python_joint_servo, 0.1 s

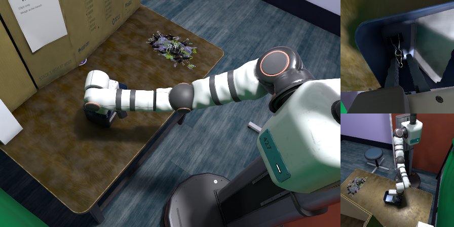R joints 42 15 44 11 -90 15, 494 -349 30, -5 0 -100, -44 -90 2, 23. Torso joints 781. Camera 460 147 822, -23 -51 -83, -97 20 14
arm.servo_j([0.734, 0.268, 0.766, 0.189, -1.566, 0.266])
arm.gripper.move(0.023)
torso.move(0.781)

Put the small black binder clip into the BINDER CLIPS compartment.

arm.servo_j([0.735, 0.269, 0.764, 0.189, -1.566, 0.265])
arm.gripper.move(0.000)
